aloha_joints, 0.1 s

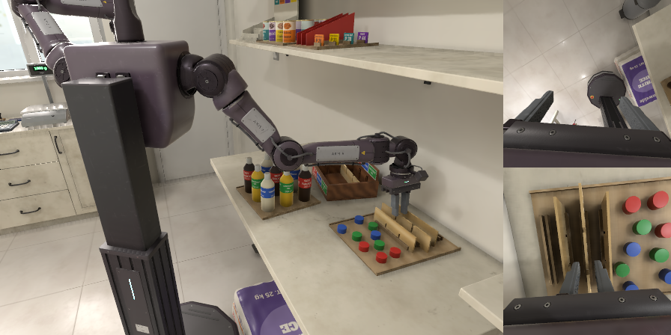R joints 7 36 63 56 10 -90 69, 202 -774 75, -14 -9 -99, -55 83 0, 24. L joints -18 137 32 109 -78 44 135, 433 298 439, 0 0 -100, 0 -100 0, 110. Torso joints 868. Base. Camera -745 -555 647, 87 25 -42, 26 -97 -4
[-0.313, 2.400, 0.564, 1.896, -1.368, 0.763, 2.349, 1.00, 0.118, 0.629, 1.092, 0.981, 0.175, -1.568, 1.203, 0.22, 0.868, 0.000, 0.000, 0.000]

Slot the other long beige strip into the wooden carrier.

[-0.313, 2.399, 0.564, 1.895, -1.368, 0.763, 2.349, 1.00, 0.128, 0.626, 1.089, 0.931, 0.175, -1.516, 1.205, 0.22, 0.868, 0.000, 0.000, 0.000]
